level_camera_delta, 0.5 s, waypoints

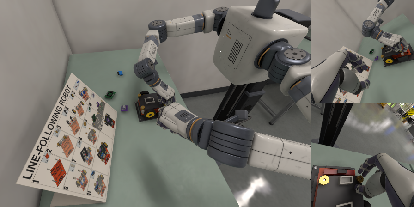R 75 572 538, 0 100 0, 97 0 -26, 27, tips 14 25 125, 23 67 125, 6 66 125, -10 40 66, -22 39 59. L 62 401 282, -20 94 27, 56 34 -75, 26, tips 15 -26 125, 24 -67 125, 7 -67 126, -10 -40 66, -21 -39 60. Base. Camera 657, 3 73 68, 100 -4 0

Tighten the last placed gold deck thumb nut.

R501499500500392500499t501502500i500500500m500500500r500500500l500500500 L501500500500500500499t500500500i500500500m500500500r500500499l500500500 B500500500
